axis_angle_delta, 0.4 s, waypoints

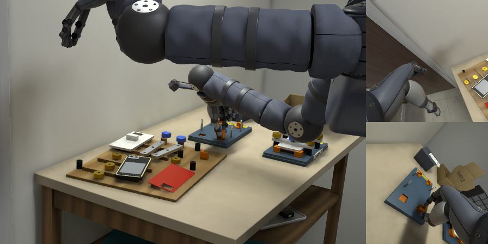R 452 -530 42, -19 -11 -98, -17 -98 14, 7, tips 16 31 124, 16 61 125, 7 45 62, -10 43 56, -22 42 51. L 611 -3 357, 0 0 -100, -100 0 0, 96, tips 15 12 123, 21 -106 124, 4 -106 125, -13 -107 122, -28 -104 102. Base. Camera 72 1142 578, 28 -92 -29, -95 -30 6

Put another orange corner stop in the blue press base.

right position: 0.1 0.0 -0.4; rotation: 0.55 -0.83 0.11 3.2; gripper: 0.0; thumb: 0.1 1.1 -0.3; index: 0.1 -1.0 -0.3; middle: 0.0 0.0 0.0; ring: 0.0 -0.1 0.0; little: 0.1 0.0 0.0
base: 0.0 0.0 0.0
